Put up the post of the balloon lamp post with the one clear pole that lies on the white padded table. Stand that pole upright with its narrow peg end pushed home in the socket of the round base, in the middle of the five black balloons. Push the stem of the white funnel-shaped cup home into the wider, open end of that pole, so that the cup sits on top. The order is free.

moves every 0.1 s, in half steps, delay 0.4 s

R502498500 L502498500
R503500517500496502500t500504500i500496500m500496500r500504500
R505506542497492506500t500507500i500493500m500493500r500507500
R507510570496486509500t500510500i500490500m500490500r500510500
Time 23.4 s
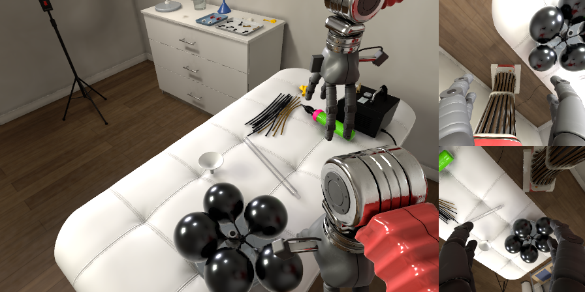C541 R553592384500600500506500400126t518426647i518574647m482574647r482426647e631523407 L534614301500600500495500600126t518574647i518426647m482426647r482574647e560567224

R510514591496480511500t500510500i500490500m500490500r500510500
R511522598496476511500t500509500i500490500m500490500r500510500 L502496500
R510532599496474511500t500506500i500490500m500490500r500510500
R511544596498472512500t500505500i500489500m500489500r500511500
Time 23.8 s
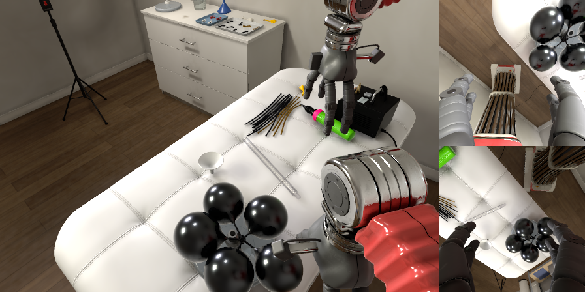C541 R553593390497600499510499400120t518432647i518568647m482568647r482432647e633526409 L534614301500600500495500600126t518574647i518426647m482426647r482574647e560567224

R512552588498470510500t500505500i500489500m500489500r500511500
R512564579501466508500t500507500i500489500m500489500r500511500
R509572571501462508500t500508500i500489500m500489500r500511500
R505582560501458506500t500508500i500489500m500489500r500511500
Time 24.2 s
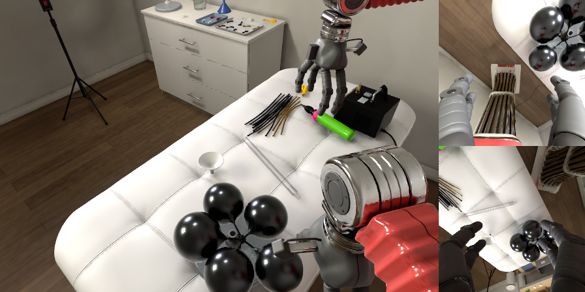C541 R554599411489599493528496404097t518443647i518555647m482555647r482445647e642541421 L534614301500600500495500600126t518574647i518426647m482426647r482574647e560567224

R501588551503456505500t500508500i500496500m500496500r500504500
R495596540503450505500t500508500i500495500m500495500r500505500
R489598528505446505500t500508500
R481596517506442503500t500504499i500491498m500491498r500509498
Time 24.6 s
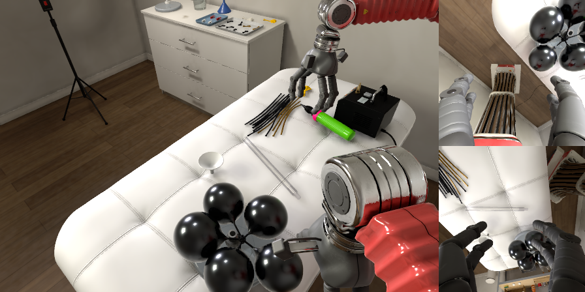C541 R556615428485598488553498415075t518451647i518542647m482542647r482458647e646554427 L534614301500600500495500600126t518574647i518426647m482426647r482574647e560567224

R475592505508440501500t500520496i500469491m500469491r500531491
R470588497510436502500t500502500i500501500m500501500r500499500
R465578493512436502500t500499501
R461566489512436500500
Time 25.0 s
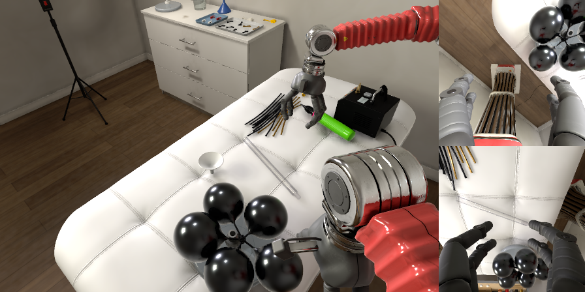C541 R554636436487598485581501442059t518461647i518536647m482536647r482464647e642565431 L534614301500600500495500600126t518574647i518426647m482426647r482574647e560567224

R460556487514438499500t500497500
R457546488514438499500
R457536488514440499500
R463526489514450499500
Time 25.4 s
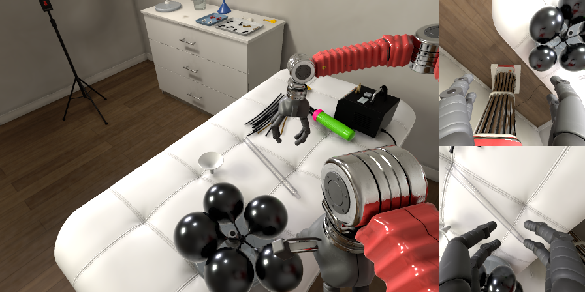C541 R547655435494599487599504487050t518466647i518531646m482531646r482468646e632581433 L534614301500600500495500600126t518574647i518426647m482426647r482574647e560567224

R473518493512462500500
R485510495508476501500
R496502497502492500500
hold
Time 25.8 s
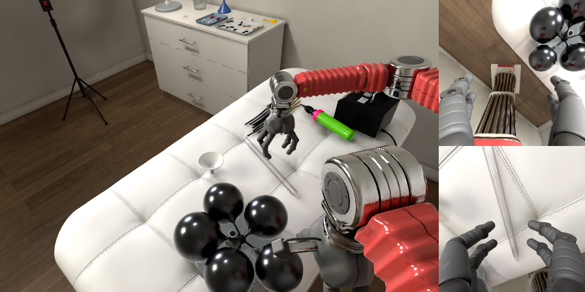C541 R537666432500600495595502532055t518464646i518535647m482535647r482465647e620599430 L534614301500600500495500600126t518574647i518426647m482426647r482574647e560567224

R502496500500500500500
hold
hold
hold
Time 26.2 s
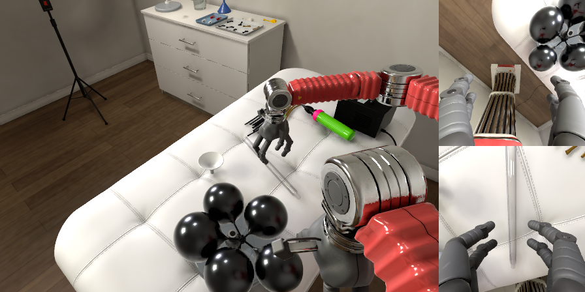C541 R534668432500600500589500546055t518464646i518535647m482535647r482465647e616603428 L534614301500600500495500600126t518574647i518426647m482426647r482574647e560567224

hold
R502496500
hold
R502496500
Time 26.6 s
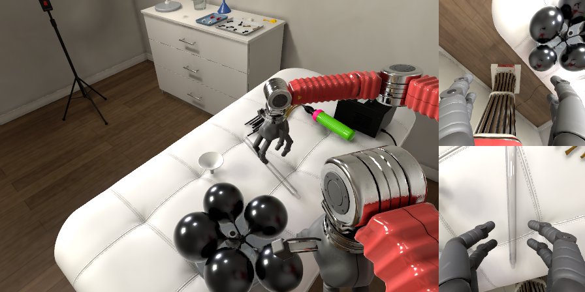C541 R534668432500600500589500546055t518464646i518535647m482535647r482465647e616603428 L534614301500600500495500600126t518574647i518426647m482426647r482574647e560567224

hold
hold
R502516500t500502500i500498500m500498500r500502500
R504536501t500505500i500495500m500495500r500505500
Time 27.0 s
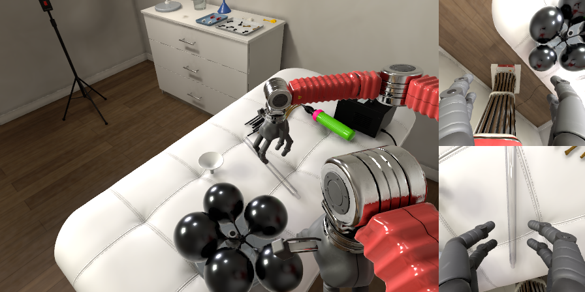C541 R534668432500600500589500546055t518464646i518535647m482535647r482465647e616603428 L534614301500600500495500600126t518574647i518426647m482426647r482574647e560567224

R502548498
R502550498t500505500i500495500m500495500r500505500
R502540500t500505500i500495500m500495500r500505500
R502528500t500505500i500495500m500495500r500505500
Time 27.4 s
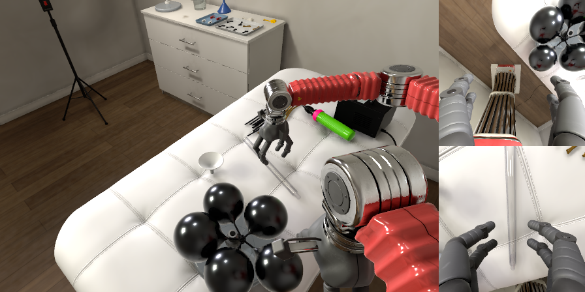C541 R535670432500600500589500546054t518465646i518535647m482535647r482465647e616604428 L534614301500600500495500600126t518574647i518426647m482426647r482574647e560567224

R502522500t500505500i500495500m500495500r500505500
R502520500t500505500i500495500m500495500r500505500
R502512500t500505500i500495500m500495500r500505500
Rt500505500i500495500m500495500r500505500
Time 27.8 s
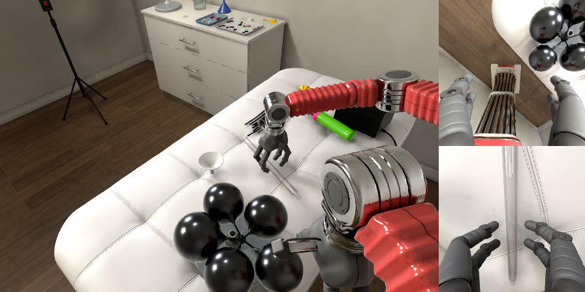C541 R535680432500600500589500546041t518472646i518529647m482529647r482471647e615607427 L534614301500600500495500600126t518574647i518426647m482426647r482574647e560567224

Rt500505500i500495500m500495500r500505500
Rt500505500i500495500m500495500r500505500
Rt500505500i500495500m500495500r500505500
Rt500505500i500495500m500495500r500505500
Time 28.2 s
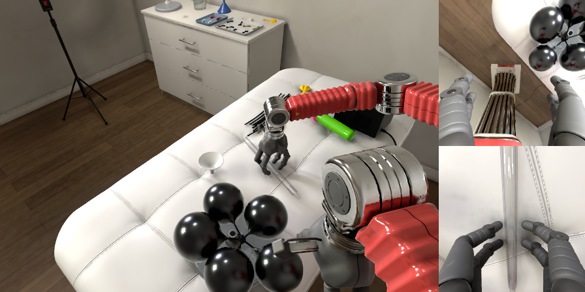C541 R535683432500600500589500546030t518478646i518524647m482523647r482477647e615609427 L534614301500600500495500600126t518574647i518426647m482426647r482574647e560567224

Rt500505500i500495500m500495500r500505500
Rt500499500i500499500m500499500r500505500
Rt500508496i500488495m500488495r500512495
Rt500524487i500465481m500465481r500533481
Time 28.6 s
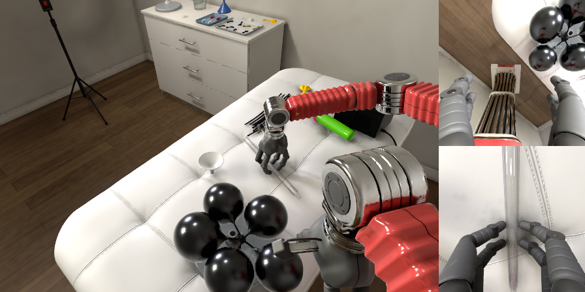C541 R535683432500600500589500546019t518484647i518519647m482519647r482482647e615609427 L534614301500600500495500600126t518574647i518426647m482426647r482574647e560567224

Rt500537476i500450463m500450463r500548463
Rt500539472i500448457m500448456r500550457
R500496498i500449458m500448458r500550458
R497472495500498502500m500449458
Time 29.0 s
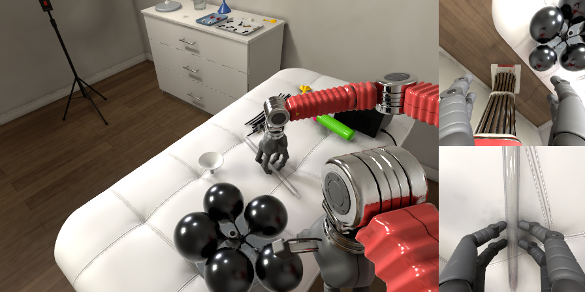C541 R535683432500600500589500546016t518485646i518517646m482517646r482485646e615609427 L534614301500600500495500600126t518574647i518426647m482426647r482574647e560567224

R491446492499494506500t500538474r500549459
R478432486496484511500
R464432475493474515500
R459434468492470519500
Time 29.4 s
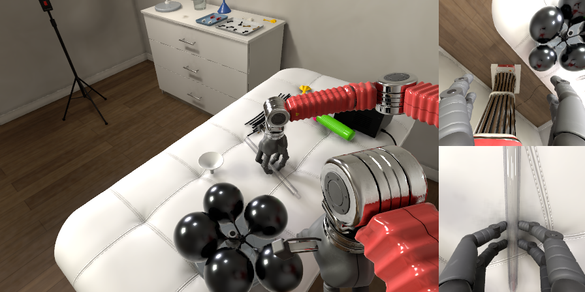C541 R535683432500600500589500546013t518487645i518516645m482516646r482486645e615609427 L534614301500600500495500600126t518574647i518426647m482426647r482574647e560567224

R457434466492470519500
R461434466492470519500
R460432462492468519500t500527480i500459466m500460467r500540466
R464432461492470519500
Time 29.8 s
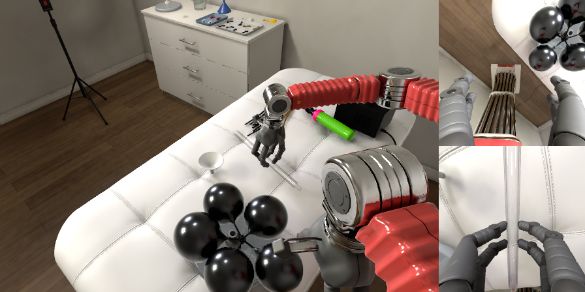C541 R528669427491600496581510558013t519487645i518516645m482516645r482486645e615605428 L534614301500600500495500600126t518574647i518426647m482426647r482574647e560567224

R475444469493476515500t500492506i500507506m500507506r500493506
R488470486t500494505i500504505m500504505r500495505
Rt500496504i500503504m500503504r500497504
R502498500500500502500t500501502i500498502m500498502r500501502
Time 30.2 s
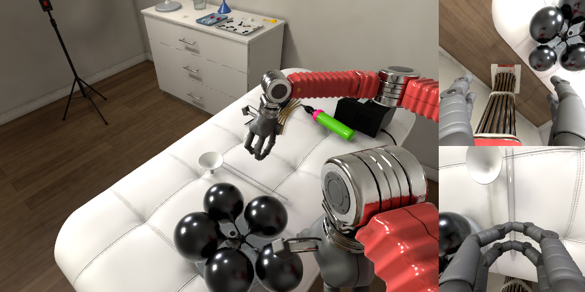C541 R519655419480597487563523574000t519497641i518506641m482505641r482496641e614604428 L534614301500600500495500600126t518574647i518426647m482426647r482574647e560567224

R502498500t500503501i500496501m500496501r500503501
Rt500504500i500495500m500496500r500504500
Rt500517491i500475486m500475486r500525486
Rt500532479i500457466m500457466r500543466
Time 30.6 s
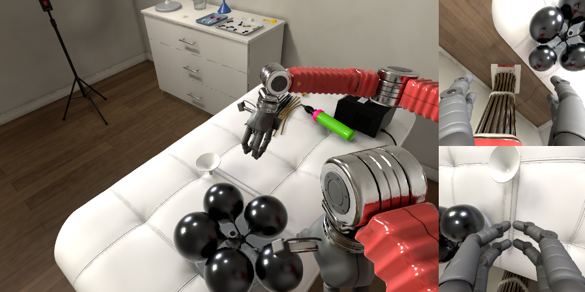C541 R517650416476596483555528578002t519491646i518509646m482509646r482492646e612604427 L534614301500600500495500600126t518574647i518426647m482426647r482574647e560567224

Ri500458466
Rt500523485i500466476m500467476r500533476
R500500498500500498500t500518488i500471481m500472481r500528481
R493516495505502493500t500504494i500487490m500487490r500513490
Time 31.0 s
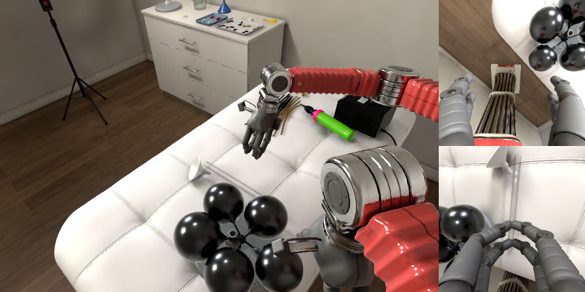C541 R517650416475595483555529579000t519495646i518505647m482505646r482495646e613603427 L534614301500600500495500600126t518574647i518426647m482426647r482574647e560567224

R481530492508506487500t500481500i500515499m500515499r500485499
R477538490511506482500t500467501i500534501m500533501r500467501
R476540489511506482500t500469502i500535503m500534502r500466502
R476542489511508482500i500523502m500523502r500477502
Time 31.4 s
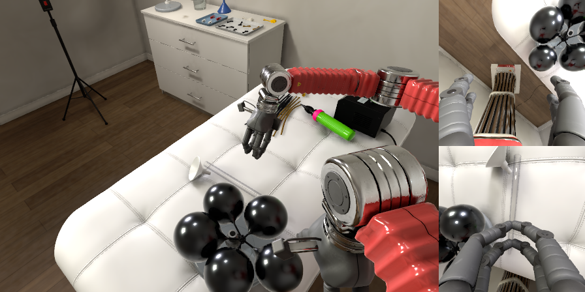C541 R516651416477596483556527579000t519495645i518505646m482505646r482495646e612604427 L534614301500600500495500600126t518574647i518426647m482426647r482574647e560567224

R479538490511506482500t500495500m500509500r500491500
R480536488511506484500i500502500m500502500r500498500
R483528491510504488500t500501500i500500499
R492514497507502493500i500499499m500499500r500501500
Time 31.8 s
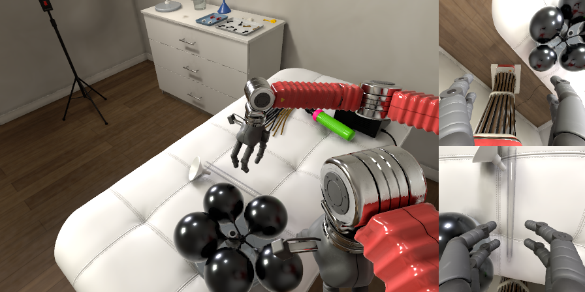C541 R511660414489599492562514577054t519464646i518534647m482534647r482466646e601610421 L534614301500600500495500600126t518574647i518426647m482426647r482574647e560567224

Rt500501500
Ri500499500
Rt500501500m500499500r500501500
hold
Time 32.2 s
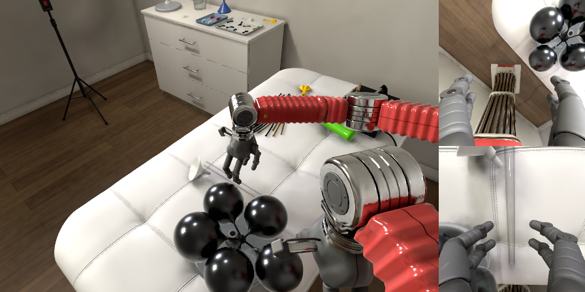C541 R508667412500600500565501576061t519462646i518538647m482538647r482462646e590613413 L534614301500600500495500600126t518574647i518426647m482426647r482574647e560567224

Rt500501500i500499500m500499500r500501500
Rr500501500
hold
R502502498t500502500i500498500m500498500r500502500
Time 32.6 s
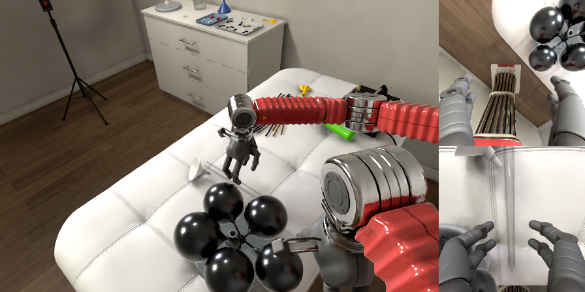C541 R508668412500600500566500575059t519463646i518537647m482538647r482462647e589614412 L534614301500600500495500600126t518574647i518426647m482426647r482574647e560567224

R503520496t500505500i500495500m500495500r500505500
R503538496m500495500r500505500
R503548494498500500500t500505500i500495500m500495500r500505500
R503548494t500504500i500495500m500495500r500505500
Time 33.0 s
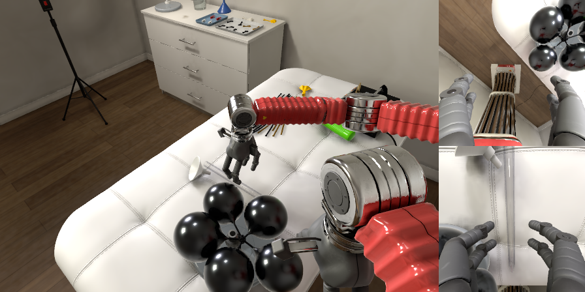C541 R508668412500600500566500575057t519463646i518537647m482537647r482463647e589614412 L534614301500600500495500600126t518574647i518426647m482426647r482574647e560567224

R503538496t500504500i500495500m500494500r500505500
R502528498t500504500i500495500m500494500r500505500
R502522498t500504500i500495500m500494500r500505500
R502520500t500504500i500495500m500494500r500505500
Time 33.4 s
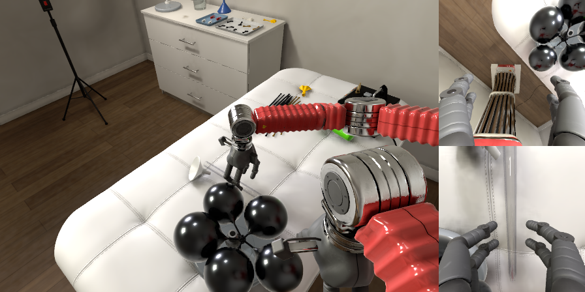C541 R508677411500600499566500575047t519469646i518532647m482532647r482468647e590616411 L534614301500600500495500600126t518574647i518426647m482426647r482574647e560567224

R502510500t500504500i500495500m500494500r500505500
Rt500504500i500495500m500495500r500505500
Rt500504500i500495500m500495500r500505500
Rt500504500i500495500m500495500r500505500
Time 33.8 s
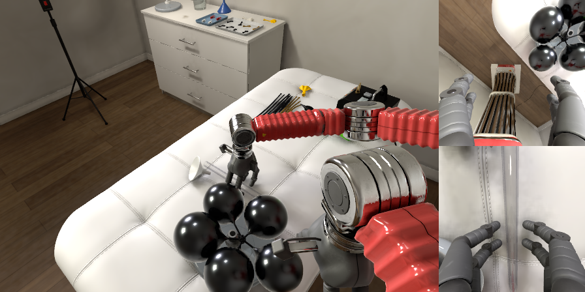C541 R508683411500600499566500575036t519474646i518526646m482525647r482474647e590619410 L534614301500600500495500600126t518574647i518426647m482426647r482574647e560567224

Rt500504500i500495500m500495500r500505500
Rt500504500i500496500m500495500r500505500
Rt500504500i500496500m500495500r500505500
Rt500504500i500496500m500495500r500505500
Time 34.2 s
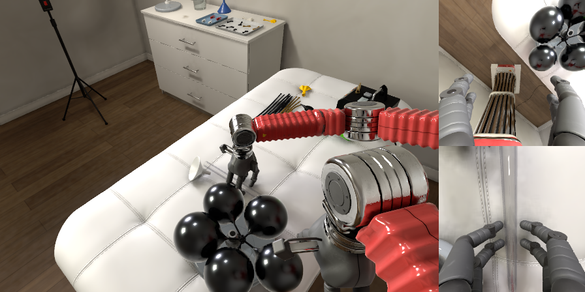C541 R508683411500600500566500575026t519479646i518521646m482522647r482479647e590619410 L534614301500600500495500600126t518574647i518426647m482426647r482574647e560567224

Rt499500500i500499500m500499500r500501500
Rt500517492i500475488m500475488r500525488
Rt500531481i500457471m500456471r500543470
Rt500539472i500449457m500448457r500552456
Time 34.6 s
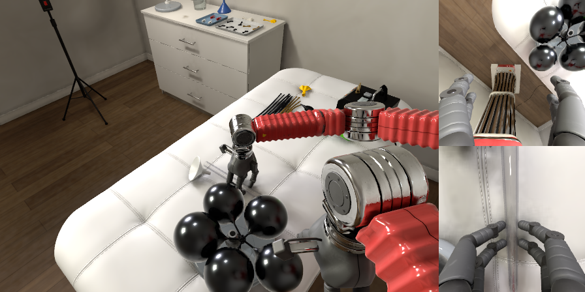C541 R508683411500600500566500575019t519483647i518518646m482518647r482483647e590619410 L534614301500600500495500600126t518574647i518426647m482426647r482574647e560567224

R504498503t500538474i500450460m500450459r500551458
R506470503r500550459
R505438505
R504418503498500502500
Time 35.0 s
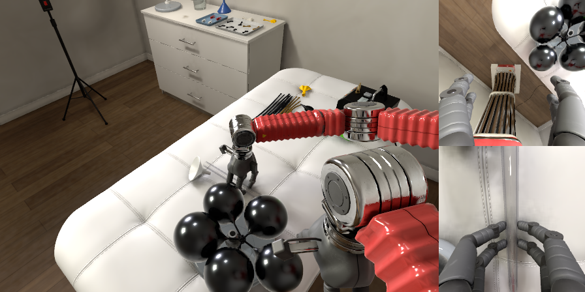C541 R508684410500600499566501575014t518485645i518515645m482515645r482485645e590619410 L534614301500600500495500600126t518574647i518426647m482426647r482574647e560567224

R502418498497496504500
R494418489494488509500
R486422479491480515500
R479424468490474519500
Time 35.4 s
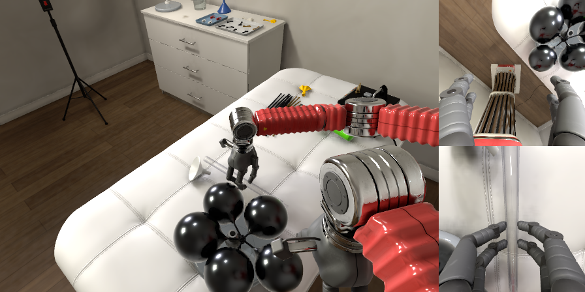C541 R508676411500600499566501575013t518486645i518515645m482515645r482486645e591617412 L534614301500600500495500600126t518574647i518426647m482426647r482574647e560567224

R480428464490472521500
R480428464490472521500
R483426462488472520500
R485428461488470520500
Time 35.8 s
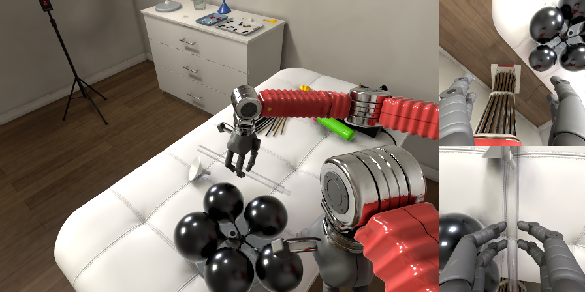C541 R506659408492599494557510582013t518486645i518515645m482515645r482486645e592611415 L534614301500600500495500600126t518574647i518426647m482426647r482574647e560567224

R487428459490470523500
R486432457492472523500e496500497
R484438452492474523500
R480446445493474525500
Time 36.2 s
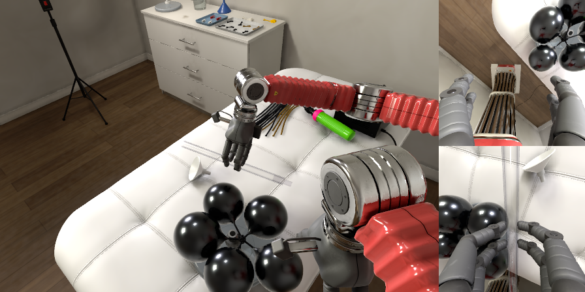C541 R501643399479596483535524591013t518486645i518515645m482515645r482486645e592608416 L534614301500600500495500600126t518574647i518426647m482426647r482574647e560567224

R478452443495474528500
R478458441495476528500
R478462441495476528500
R481464439495474528500
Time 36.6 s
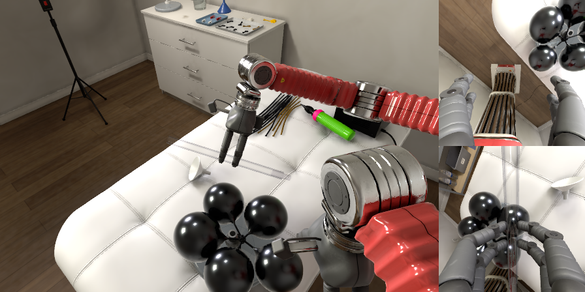C541 R497629388468590471510534594013t518486645i518515645m482515645r482486645e592607416 L534614301500600500495500600126t518574647i518426647m482426647r482574647e560567224

R485464440497476528500
R488464443499478528500
R492464446499480530500
R498464447499480530500
